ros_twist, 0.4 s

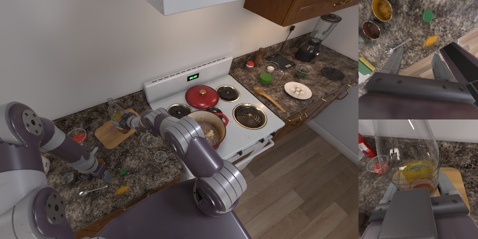R 699 8 1037, 80 47 -36, 51 -86 -1, 76. L 377 164 1073, 0 1 -100, -72 -69 0, 68. Camera 10 -35 1803, 53 -29 -80, -47 -88 0

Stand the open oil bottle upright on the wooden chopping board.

right_twist: {linear: {x: -0.002, y: -0.001, z: -0.001}, angular: {x: 0.00, y: 0.00, z: 0.00}}
right_gripper: {position: 0.094}
left_twist: {linear: {x: 0.000, y: 0.000, z: 0.000}, angular: {x: 0.00, y: 0.00, z: 0.00}}
left_gripper: {position: 0.068}
